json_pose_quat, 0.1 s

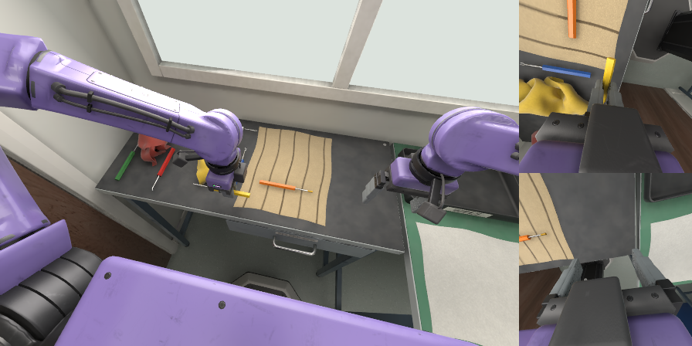R 374 -230 922, 0 0 -100, -1 -100 0, 94. L 350 142 869, 0 1 -100, -100 1 0, 12. Base. Head 12 58. Camera 118 14 1358, 52 11 -85, 21 -98 0
{"right": {"position": [0.374, -0.230, 0.922], "rotation": [0.000, -1.000, 0.004, 0.000], "gripper": 0.094}, "left": {"position": [0.350, 0.142, 0.869], "rotation": [0.006, -0.704, 0.710, 0.004], "gripper": 0.012}, "base": [0.000, 0.000, 0.000], "head": [0.211, 1.013]}

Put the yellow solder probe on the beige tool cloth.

{"right": {"rotation": [0.001, -1.000, 0.004, 0.000]}, "left": {"position": [0.372, 0.087, 0.868], "rotation": [0.002, -0.702, 0.712, 0.000], "gripper": 0.008}}
